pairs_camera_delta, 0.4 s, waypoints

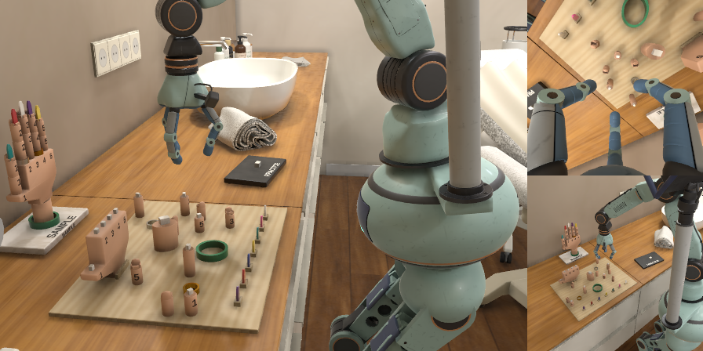R -148 -48 1008, 0 93 37, -98 8 -19, 62, tips 0 -39 147, 34 19 146, -34 19 146. Base. Camera 482, -1 -93 -36

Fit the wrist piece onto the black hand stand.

position x=-29 y=+84 z=-78 rotation rx=-0.5 ry=+13.4 rz=+5.3 grip=+1 thumb thumb_x=+0 thumb_y=+0 thumb_z=+0 index index_x=+0 index_y=+0 index_z=+0 middle middle_x=+0 middle_y=+0 middle_z=+0 | base forward=+0 left=+0 turn_left=+0.0
